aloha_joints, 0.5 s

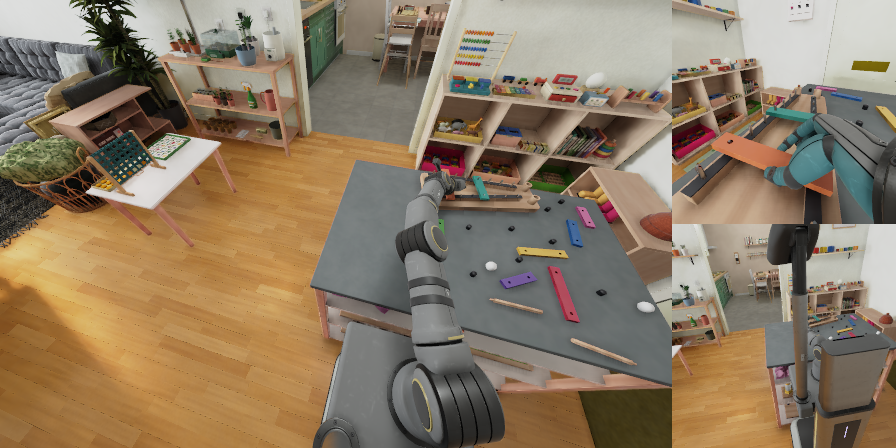R joints -21 78 -53 47 8 28 114, 764 -79 63, 70 7 -71, 13 -99 2, 15, tips 13 19 104, 13 56 106, 6 38 54. Torso joints 515. Base. Head 15 52. Camera 13 179 660, 59 16 -79, 26 -97 0
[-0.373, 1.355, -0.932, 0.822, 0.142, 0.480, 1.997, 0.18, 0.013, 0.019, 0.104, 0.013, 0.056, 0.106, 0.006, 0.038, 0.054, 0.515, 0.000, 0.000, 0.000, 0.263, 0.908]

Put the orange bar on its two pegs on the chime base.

[-0.303, 1.384, -0.895, 0.671, 0.137, 0.617, 1.931, 0.00, 0.014, 0.027, 0.102, 0.013, 0.049, 0.104, 0.006, 0.038, 0.054, 0.515, 0.000, 0.000, 0.000, 0.261, 0.908]
